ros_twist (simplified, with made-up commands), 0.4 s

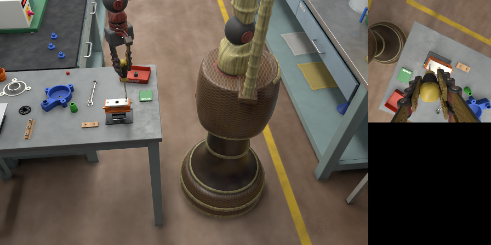R 473 269 1128, 1 1 -100, 76 65 2, 31. Base. Camera 140 1290 1974, 6 -67 -74, -99 -11 2

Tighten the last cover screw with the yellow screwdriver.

twist: {linear: {x: -0.004, y: -0.013, z: 0.000}, angular: {x: -0.04, y: 0.00, z: 2.24}}
gripper: {position: 0.000}
cmd_vel: {linear: {x: 0.000, y: 0.000}, angular: {z: 0.000}}
